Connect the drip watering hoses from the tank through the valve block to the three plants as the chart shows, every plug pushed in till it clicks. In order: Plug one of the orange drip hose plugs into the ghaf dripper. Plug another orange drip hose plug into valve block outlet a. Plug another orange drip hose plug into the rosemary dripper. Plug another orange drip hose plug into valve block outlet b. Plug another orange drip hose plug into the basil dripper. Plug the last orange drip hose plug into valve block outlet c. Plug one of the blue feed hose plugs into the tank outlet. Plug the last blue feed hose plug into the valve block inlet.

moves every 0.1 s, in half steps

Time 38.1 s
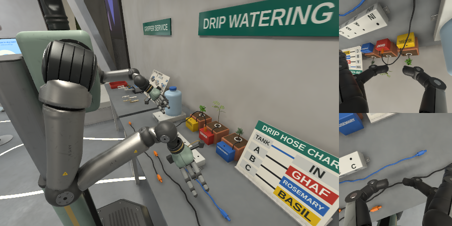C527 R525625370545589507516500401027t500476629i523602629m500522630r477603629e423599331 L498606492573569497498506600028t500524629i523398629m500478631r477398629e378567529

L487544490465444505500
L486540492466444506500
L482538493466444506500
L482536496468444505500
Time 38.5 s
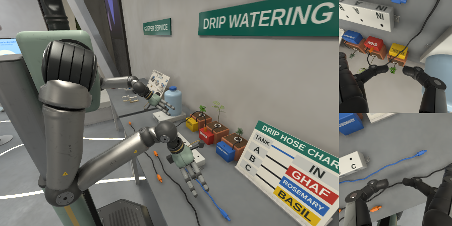C527 R525626370545589507516500401027t500476629i523602629m500522630r477603629e423599331 L495616490568573509457531585028t500524629i523398629m500478631r477398629e377576522

L480538497469442506500
L479534499469442506500
L477534500470442505500
L476532502470442505500
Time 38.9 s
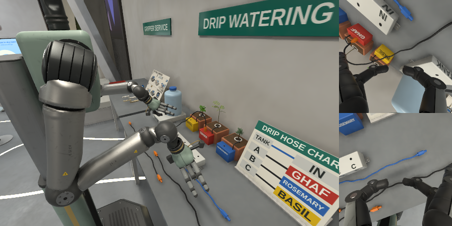C527 R525626370545589507516500401027t500476629i523602629m500522630r477603629e423599331 L491624491559578519425545549028t500524629i523398629m500478631r477398629e376586511

L476530502470440505500
L475528503472440503500
L475528503473440505500
L473526505475440503500
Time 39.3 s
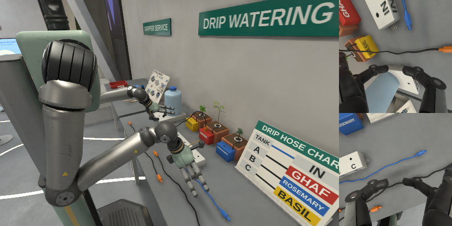C527 R525626370545589507516500401027t500476629i523602629m500522630r477603629e423599331 L485631492547585524412548501028t500524629i523398629m500478631r477398629e374596492

L473526505475438503500
L473524505476438505500
L472524503476438505500
L472522503477438503500
